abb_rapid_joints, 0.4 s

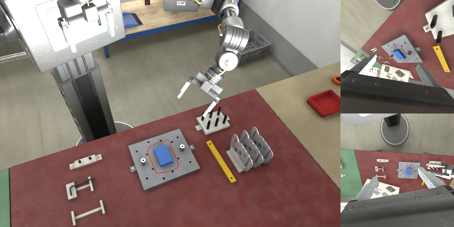R joints 148 9 -96 119 -57 50 -147, 316 -29 478, 0 0 -100, 0 100 0, 110. L joints 71 55 -78 102 -60 19 74, 492 231 164, -4 -66 -75, 90 31 -32, 110. Torso joints 849. Camera 914 -244 911, -47 40 -79, 63 78 2
T_ROB_R: MoveAbsJ [147.9,8.9,-96.1,119.5,-57.4,49.9,-147.2], vmax, fine, tool0;
T_ROB_R: g_MoveTo 110.0;
T_ROB_L: MoveAbsJ [70.5,54.8,-77.8,102.2,-60.0,18.8,73.5], vmax, fine, tool0;
T_ROB_L: g_MoveTo 110.0;
Set_torso [848.8];

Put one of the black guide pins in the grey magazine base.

T_ROB_R: MoveAbsJ [148.1,9.0,-96.1,119.3,-57.5,50.2,-147.4], vmax, fine, tool0;
T_ROB_L: MoveAbsJ [86.0,45.0,-96.9,99.3,-63.6,14.7,60.7], vmax, fine, tool0;
Set_torso [847.5];
